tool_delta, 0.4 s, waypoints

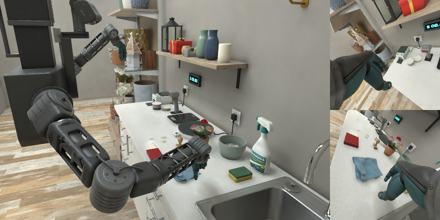R 138 580 842, 3 100 9, 28 -9 96, 23, tips 15 20 125, 15 73 126, 6 44 74, -10 40 66. L -301 182 1652, 3 99 10, -21 10 -97, 38, tips 15 -21 124, 21 -72 126, 4 -75 126, -13 -73 122. Base. Camera 1571, 0 33 94, 100 0 0

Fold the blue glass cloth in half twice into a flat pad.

R500500500500500500491t500507499i500492499m500500500r500500499 L558567548501503522492t500497500i500502500m500505500r500503500 B500500500
